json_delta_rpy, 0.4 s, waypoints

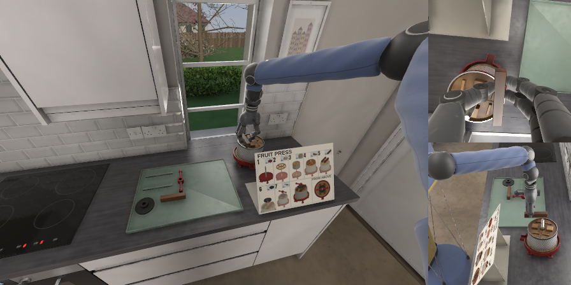R 865 -200 1130, -1 1 -100, -20 98 2, 16, tips 0 -19 175, 15 19 178, -15 19 178. Base. Camera 146 -8 1625, 81 -1 -58, -1 -100 0

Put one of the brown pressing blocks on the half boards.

{"arm": {"position": {"x": 46.4, "y": -17.6, "z": -4.3}, "rotation": {"roll": -0.3, "pitch": -0.8, "yaw": -13.1}, "grip": 0.00, "thumb": {"thumb_x": 0.0, "thumb_y": 24.9, "thumb_z": -12.5}, "index": {"index_x": 0.0, "index_y": -20.1, "index_z": -8.3}, "middle": {"middle_x": 0.0, "middle_y": -20.4, "middle_z": -8.9}}, "base": {"forward": 0.1, "left": -0.1, "turn_left": 0.0}}
